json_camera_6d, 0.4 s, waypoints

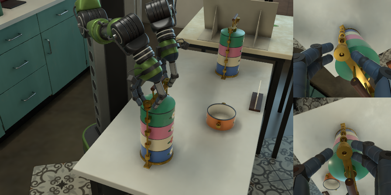R 5 15 992, 0 84 55, -83 -30 47, 31, tips 0 -25 145, 12 24 146, -12 24 147. L 70 -62 1109, 0 83 55, 44 49 -75, 30, tips 0 24 145, 12 -23 146, -12 -23 147. Base. Camera 842, 0 -84 -55
{"right": {"position": [0.005, 0.015, 0.992], "rotation": [-0.559, 0.456, -0.693, -0.829, -0.303, 0.469], "gripper": 0.031, "thumb": [0.000, -0.025, 0.145], "index": [0.012, 0.024, 0.146], "middle": [-0.012, 0.024, 0.147]}, "left": {"position": [0.070, -0.062, 1.109], "rotation": [0.896, -0.249, 0.368, 0.444, 0.494, -0.747], "gripper": 0.030, "thumb": [0.000, 0.024, 0.145], "index": [0.012, -0.023, 0.146], "middle": [-0.012, -0.023, 0.147]}, "base": [0.000, 0.000, 0.000]}

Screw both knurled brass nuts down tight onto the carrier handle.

{"right": {"position": [0.005, 0.013, 0.994], "rotation": [0.158, 0.544, -0.824, -0.987, 0.090, -0.130], "gripper": 0.022, "thumb": [0.000, -0.018, 0.145], "index": [0.012, 0.016, 0.146], "middle": [-0.012, 0.016, 0.147]}, "left": {"position": [0.073, -0.063, 1.110], "rotation": [0.354, -0.517, 0.779, 0.935, 0.193, -0.297], "gripper": 0.022, "thumb": [0.000, 0.019, 0.145], "index": [0.012, -0.018, 0.146], "middle": [-0.012, -0.018, 0.147]}, "base": [0.000, 0.000, 0.000]}
